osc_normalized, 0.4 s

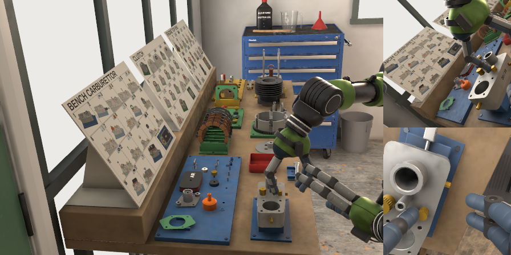R 401 -33 77, 1 1 -100, -97 -23 -1, 50, tips 0 -39 147, 12 28 147, -12 28 147. L 381 137 163, 56 -83 6, -51 -40 -76, 126, tips 0 75 145, 12 -74 147, -12 -74 147. Base. Camera 622 869 608, 1 -93 -37, -100 1 -6

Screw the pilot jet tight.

[0.114, 0.039, 0.048, 0.005, 0.000, 0.011, 0.32, 0.000, -0.063, 0.001, 0.000, -0.044, 0.000, 0.000, -0.048, 0.000, -0.004, -0.004, 0.002, 0.000, 0.000, 0.000, -1.00, 0.000, 0.000, 0.000, 0.000, 0.000, 0.000, 0.000, 0.000, 0.000, -0.002, -0.005, -0.001]
